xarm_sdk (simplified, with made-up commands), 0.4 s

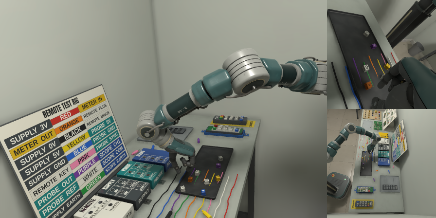R 412 -474 67, -2 -2 -100, -82 57 0, 9, tips 15 30 124, 16 64 126, 7 43 74, -10 41 66, -21 39 60. Base. Camera 1039 26 561, -70 -64 -32, -64 76 -10
arm.set_servo_cartesian([412.5, -474.1, 66.8, 179.7, -1.6, -124.6])
arm.set_gripper_position(76)
arm.move_thumb(15.0, 29.8, 124.2)
arm.move_index(15.7, 63.5, 125.7)
arm.move_middle(6.7, 43.3, 73.9)
arm.move_ring(-9.9, 40.5, 66.0)
arm.move_little(-21.1, 39.0, 59.6)
base.move(0.0, 0.0, 0.0)

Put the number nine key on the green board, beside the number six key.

arm.set_servo_cartesian([448.0, -469.9, 47.3, 180.4, -0.5, -130.2])
arm.set_gripper_position(73)
arm.move_thumb(15.1, 29.7, 124.2)
arm.move_index(15.7, 62.7, 125.7)
arm.move_middle(6.6, 44.1, 73.4)
arm.move_ring(-10.0, 40.6, 66.0)
arm.move_little(-20.9, 38.9, 59.7)
base.move(0.0, -0.1, 0.0)
